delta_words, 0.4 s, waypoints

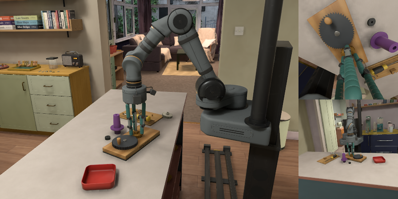R -67 467 943, 0 100 0, -95 0 30, 38. Base. Camera 520, -1 33 94, 100 2 0

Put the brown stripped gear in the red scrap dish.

R down 1 tipaway 0 close 38 B500500500
